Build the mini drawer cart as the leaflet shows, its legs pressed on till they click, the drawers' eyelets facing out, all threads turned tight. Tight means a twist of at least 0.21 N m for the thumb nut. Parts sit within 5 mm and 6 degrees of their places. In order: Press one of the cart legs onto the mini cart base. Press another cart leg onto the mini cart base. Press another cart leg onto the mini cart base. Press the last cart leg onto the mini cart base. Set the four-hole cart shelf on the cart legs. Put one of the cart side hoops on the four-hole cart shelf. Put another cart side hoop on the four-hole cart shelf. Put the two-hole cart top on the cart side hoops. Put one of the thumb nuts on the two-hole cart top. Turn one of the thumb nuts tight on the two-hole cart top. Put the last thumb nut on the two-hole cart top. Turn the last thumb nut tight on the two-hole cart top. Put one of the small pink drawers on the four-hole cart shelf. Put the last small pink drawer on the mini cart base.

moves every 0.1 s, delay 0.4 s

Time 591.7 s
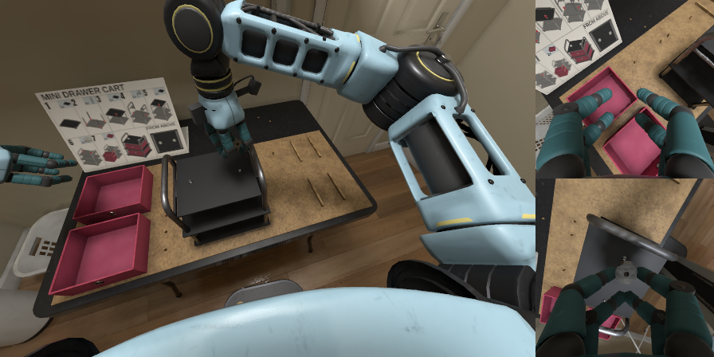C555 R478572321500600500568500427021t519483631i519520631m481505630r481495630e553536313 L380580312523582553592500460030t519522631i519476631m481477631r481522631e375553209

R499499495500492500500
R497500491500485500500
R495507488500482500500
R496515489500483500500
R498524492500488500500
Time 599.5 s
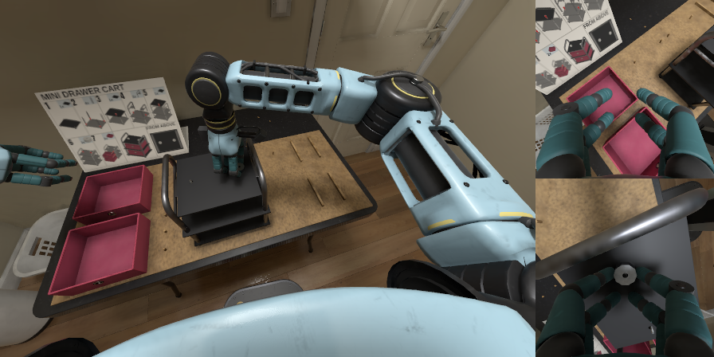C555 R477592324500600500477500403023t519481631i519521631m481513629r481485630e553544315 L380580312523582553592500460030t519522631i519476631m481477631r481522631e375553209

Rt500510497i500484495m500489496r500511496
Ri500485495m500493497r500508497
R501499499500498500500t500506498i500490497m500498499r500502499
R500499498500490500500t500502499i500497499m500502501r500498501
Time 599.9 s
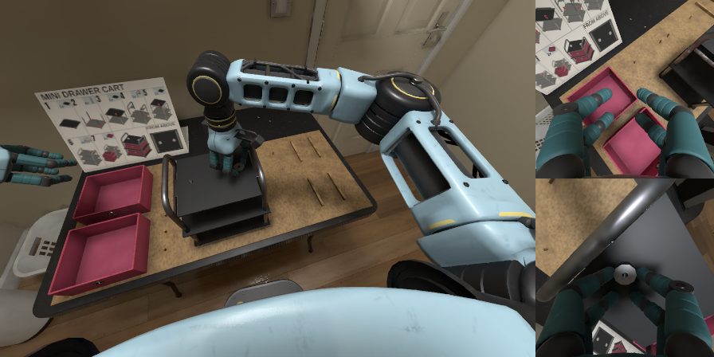C555 R477592325500600500460500408022t519481631i519520631m481512629r481486629e553544315 L380580312523582553592500460030t519522631i519476631m481477631r481522631e375553209

R500499496500479500500t500499500i500501500m500505502r500495502e497499500
R500499493500460500500t500497500i500503500m500506502r500493502e498499500
R500500489500443500500t500495500i500505500m500508501r500492501e499500500
R502500487500430500500e502500500
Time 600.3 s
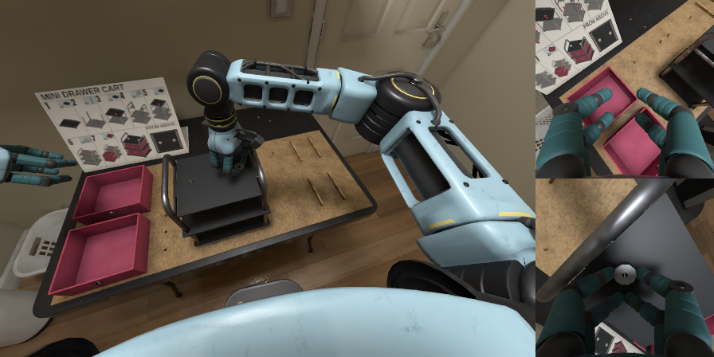C555 R477592324500600500462500407022t519481631i519520631m481507627r481492627e553544315 L380580312523582553592500460030t519522631i519476631m481477631r481522631e375553209

R504500487500424500500t500498500i500502500m500508501r500494501
R507499488500423500500t500499500m500508501r500494501
R508500490500426500500m500508502r500494502
R507500493500446500500r500495501
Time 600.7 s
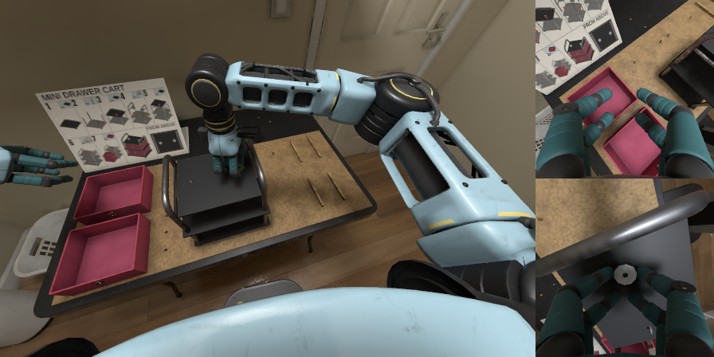C555 R476592322500600500513500401031t519477631i519524631m481514629r481484629e553544315 L380581312523582553592500460030t519522631i519476631m481477631r481522631e375553209

R505500496500468500500m500504501r500496501
hold
hold
hold
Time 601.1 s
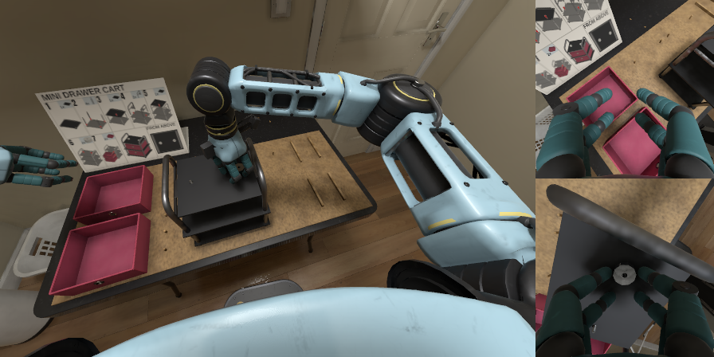C555 R478592319500600500579500439032t519476631i519525631m481522630r481478630e554546315 L380580312523582553592500460030t519522631i519476631m481477631r481522631e375553209

hold
Rt500504500i500495500m500496500r500504500
hold
Ri500495500r500504500
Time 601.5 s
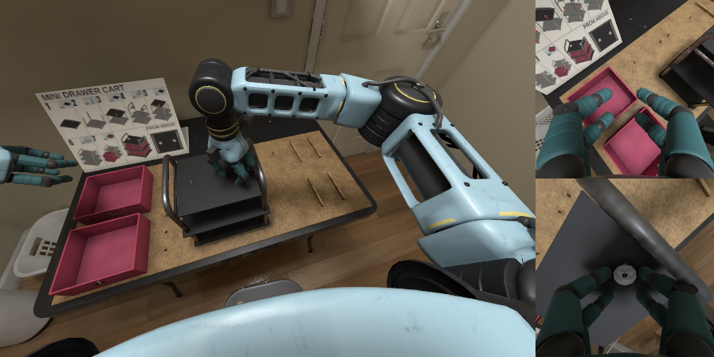C555 R479592319500600500586500449032t519476631i519525631m481524631r481476631e555546315 L380580312523582553592500460030t519522631i519476631m481477631r481522631e375553209

Rt499500500i500498500m500499500r500501500
Rt500505499i500490497m500491498r500509498
Rt500511496i500482493m500483494r500517494
R501499499500503501500t500515495i500478491m500480492r500521492
R498499501500520501500r500515493e496498500
R496499503500541500500t500515495i500478491m500491496r500509496 Le500501501
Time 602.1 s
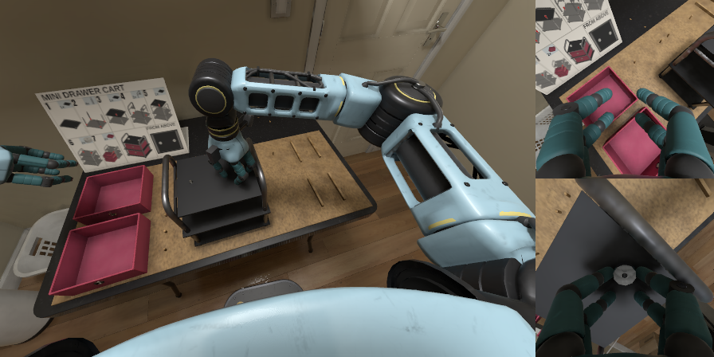C555 R479592319500600500586500449026t519479631i519521631m481520631r481480631e555546315 L380580312523582553592500460030t519522631i519476631m481477631r481522631e375553209

R495499506500559500500t500512496i500480492m500495498r500505498e493494499
R495499508500569500500t500510497i500483494m500497500r500502500
R497499510500574500500t500509497i500485495m500500501r500501500
R499499511500575500500t500508498i500487496m500501501r500499501
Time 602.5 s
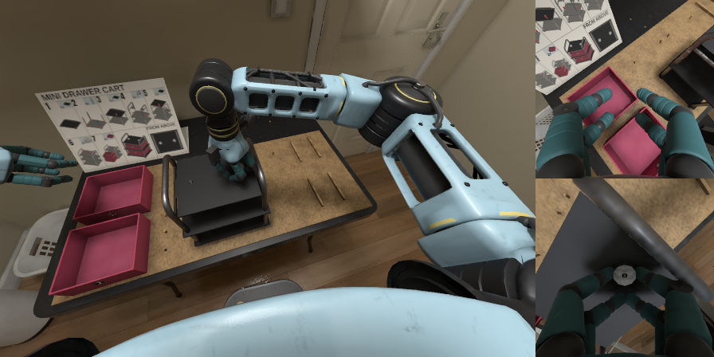C555 R478593319500600500581500441021t519481630i519519631m481506626r481494626e554546315 L380581312523582553592500460030t519522631i519476631m481477631r481522631e375553209

R501499510500568500500t500507499i500489497m500502501r500498501
R502499508500556500500t500505499i500490497m500504501r500496501e498498500
R502499505500537500500t500504499i500492498m500505502r500495502e499497500
Rt500503499i500494498m500506502r500494502e499497500
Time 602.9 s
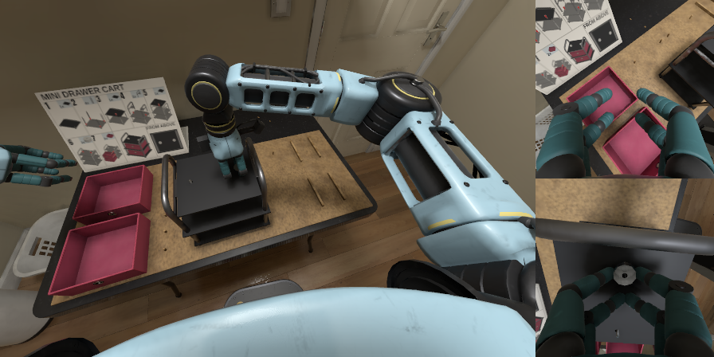C555 R477592322500600500521500402022t519481630i519519631m481507627r481493627e553544315 L380580312523582553592500460030t519522631i519476631m481477631r481522631e375553209

Ri500495499m500506502r500494502
Rt500502499m500505501
Rm500503501
Rt500505499i499491498m500498500r500502500
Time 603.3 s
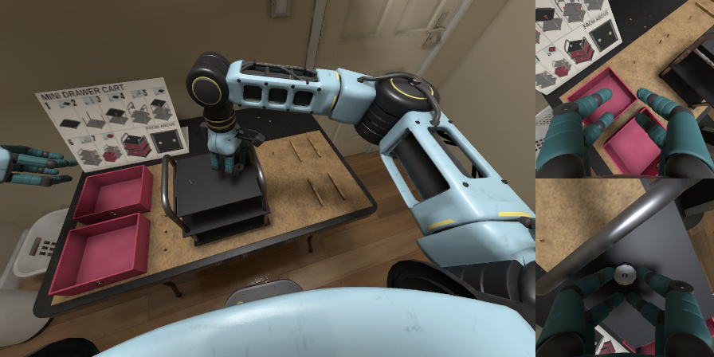C555 R477592324500600500464500407023t519481631i519520631m481511628r481490628e552544315 L380580312523582553592500460030t519522631i519476631m481477631r481522631e375553209

R501499499501499500500t500505499i500492498m500497499r500503499
R500500498501491500500t500502500i500497500m500499500r500501500
R500500496500479500500t500499500i500502500m500502500r500498500
R500500493500459500500t500496500i500504500m500505501r500495501
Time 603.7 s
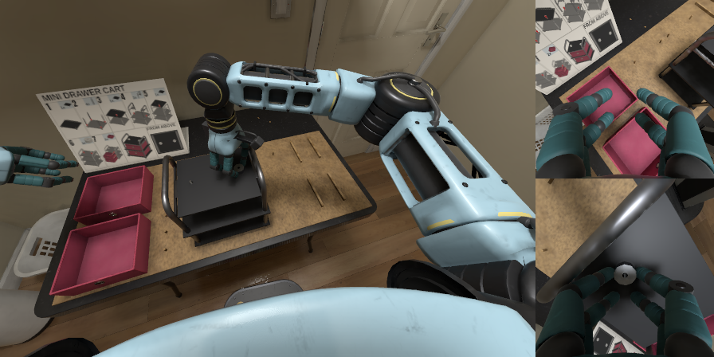C555 R477593325500600500460500408024t519480631i519520631m481516630r481485630e553544315 L380581312523582553592500460030t519522631i519476631m481477631r481522631e375553209

R500500490500442500500t500495500i500505500m500506501r500494501
R502499487500430500500t500497500m500506500r500494500e501502500
R504499487500425500500t500498500i500502499m500506500r500494500e503501500
R507499488500423500500i500500499m500505500r500495500e507499500
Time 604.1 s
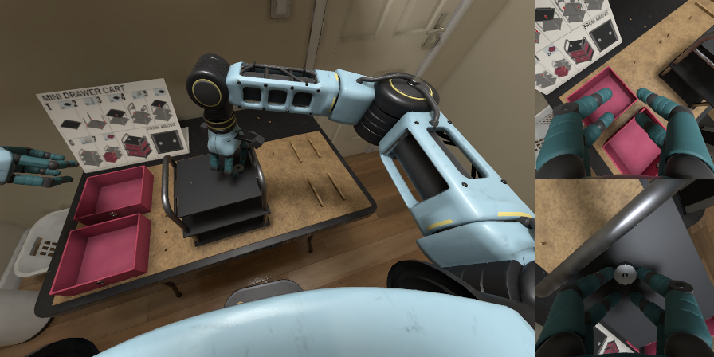C555 R476593324500600500478500403026t519479631i519522632m481515630r481485630e552545315 L380581312523582553592500460030t519522631i519476631m481477631r481522631e375553209

R508500489500426500500m500504501r500496501
R507500493500445500500r500497501
hold
hold
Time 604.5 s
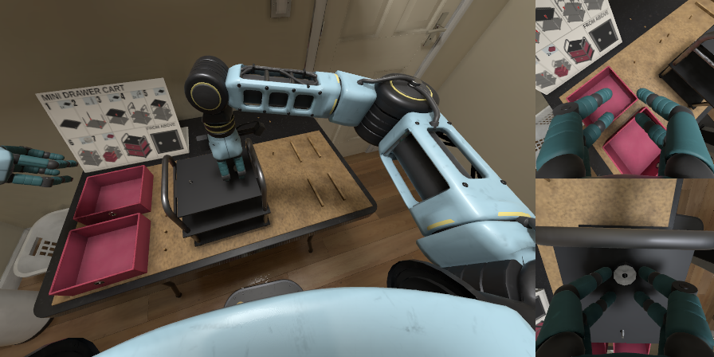C555 R477592320500600500552500415033t519476631i519525631m481522630r481479630e553545315 L380580312523582553592500460030t519522631i519476631m481477631r481522631e375553209

hold
hold
hold
Rt500505500i500495500m500495500r500505500
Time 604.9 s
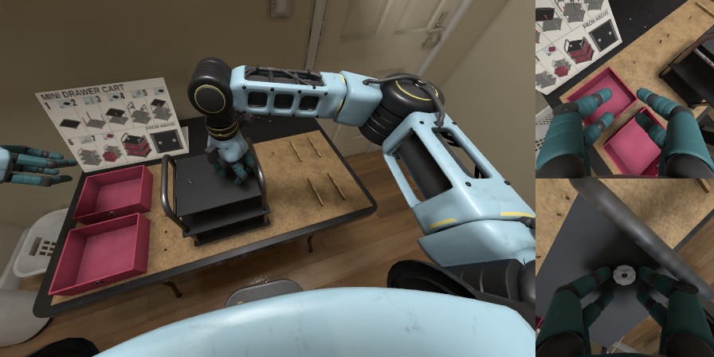C555 R478592319500600500585500448033t519476631i519525631m481524631r481476631e555545315 L380580312523582553592500460030t519522631i519476631m481477631r481522631e375553209

hold
Rt500505500m500495500r500505500
Rt500502499m500497499r500503499
Rt500507498i500490497m500490497r500510497
Rt500512496i500481493m500483493r500517493
R501499499500503501500t500514495i500477491m500480492r500520492
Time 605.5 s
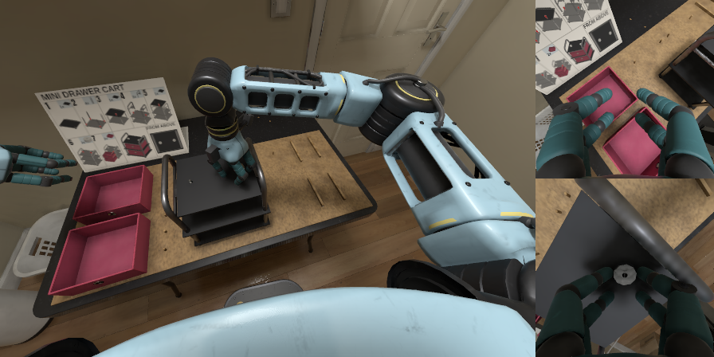C555 R478592319500600500586500449026t519479631i519522631m481521631r481480631e555545315 L380580312523582553592500460030t519522631i519476631m481477631r481522631e375553209

R499499501500520501500i500479491m500486494r500514494
R497499503500540500500t500513496i500481493m500494498r500506498
R495499506500558500500t500510497i500485495m500499500r500501500
R495499508500569500500t500508498i500488496m500501501r500499501e493495499
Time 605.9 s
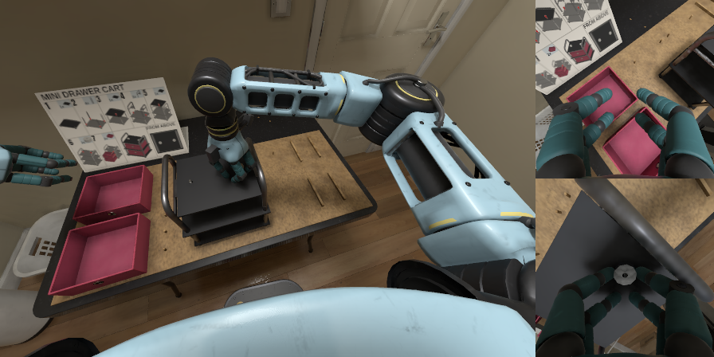C555 R478592319500600500586500448022t519481631i519520631m481507626r481493626e555545315 L380580312523582553592500460030t519522631i519476631m481477631r481522631e375553209

R497499510500574500500t500506499i500491498m500504502r500496502
R499499511500575500500t500504499i500493498m500505502r500495502
R501499510500568500500t500503499i500494499m500506502r500494502
R502499508500556500500t500503499i500495499m500506502r500494502
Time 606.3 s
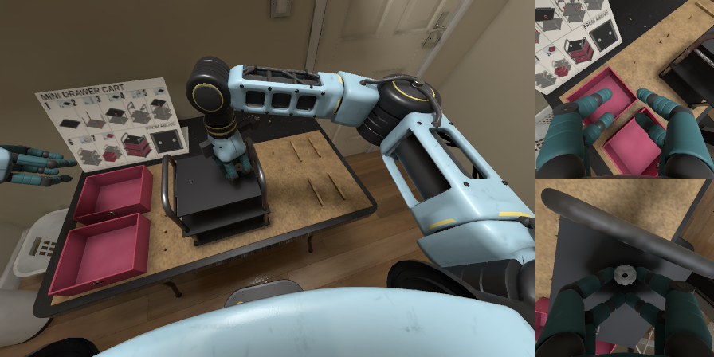C555 R477592320500600500549500413022t518481631i519520631m481507627r481493627e553545315 L380580312523582553592500460030t519522631i519476631m481477631r481522631e375553209

R502500505500537500500t500502499i500496499
Ri500497499m500504501r500496501
Ri500496499m500502501r500498501
Rt500505499i500493498m500498499r500502499
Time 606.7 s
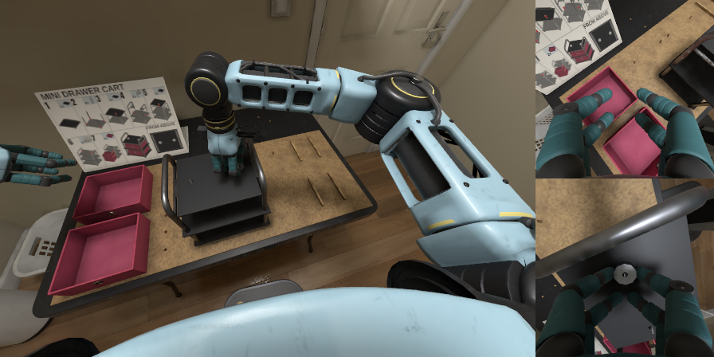C555 R476592324500600500476500403023t518481631i519520631m481512629r481488629e552544314 L380580312523582553592500460030t519522631i519476631m481477631r481522631e375553209

Rt500507499i500489497m500493498r500507498
Rt500508498i500488496m500492497r500508497
R501499499501499500500t500505498i500491497m500496498r500504498
R501499498501491500500t500501499i500497499m500502500r500498500
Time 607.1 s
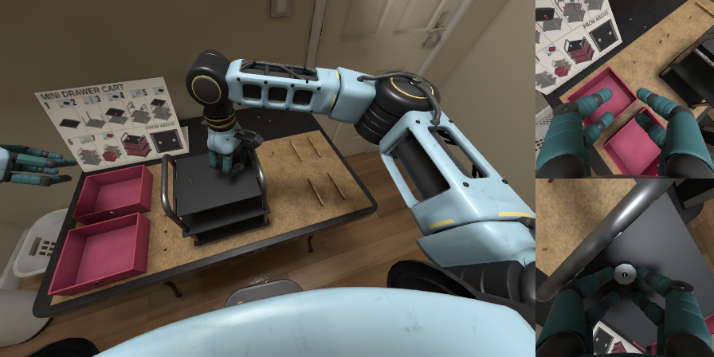C555 R476592325500600500460500408022t518481631i519520631m481515630r481485630e552544315 L380580312523582553592500460030t519522631i519476631m481477631r481522631e375553209

R500499496500479500500t500498500i500501500m500507502r500493502e498499500
R500499492500460500500t500496500i500504500m500509502r500491502e499499500
R501500489500442500500t500495500i500505500m500509502r500491502
R503500488500430500500m500506501r500494501
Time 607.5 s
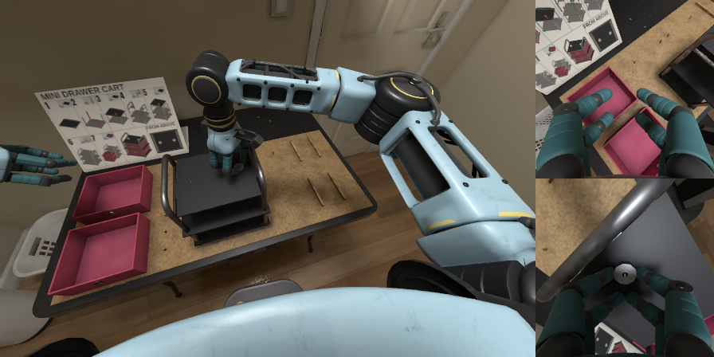C555 R476592324500600500462500407022t518481631i519520631m481510628r481491628e552544315 L380580312523582553592500460030t519522631i519476631m481477631r481522631e375553209

R504500487500424500500t500498500i500502500m500505501r500495501e505501500
R507500488500423500500m500504501r500495501
R508500489500426500500m500504501
R507499493500446500500r500496500
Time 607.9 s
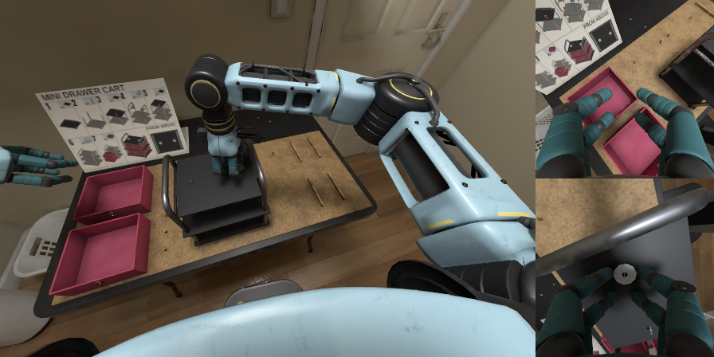C555 R476592322500600500513500401031t518476631i519524631m481519630r481482630e552545315 L380581312523582553592500460030t519522631i519476631m481477631r481522631e375553209

R505499496500468500500m500503500r500498500
Rm500502500
hold
hold
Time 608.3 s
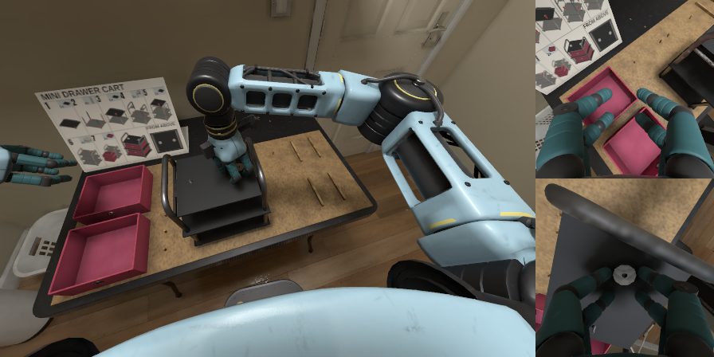C555 R478592319500600500579500439032t518476631i519525631m481523631r481477631e554545315 L380580312523582553592500460030t519522631i519476631m481477631r481522631e375553209

hold
Rt500504500i500495500m500495500r500504500
hold
Rt500504500i500495500
